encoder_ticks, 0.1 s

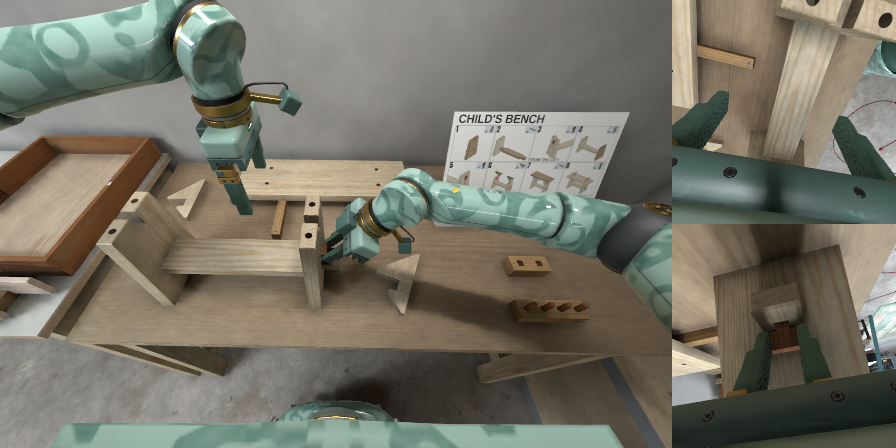R joints 76 33 -87 108 -116 58 -33, 434 15 882, 2 62 -78, -100 2 0, 27. L joints 108 36 -90 104 -120 115 -60, 474 145 1035, 0 0 -100, -100 1 0, 105. Torso joints 300. Base. Head 0 52. Camera 157 0 1328, 61 0 -79, 0 -100 0
2908,2419,1059,3275,727,2707,1670,27,3273,2457,1028,3233,685,3353,1366,105,300,0,0,2048,2050,2640

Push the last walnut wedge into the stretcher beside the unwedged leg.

2898,2417,1055,3266,723,2697,1666,0,3273,2458,1027,3233,685,3353,1366,105,300,0,0,2048,2050,2640
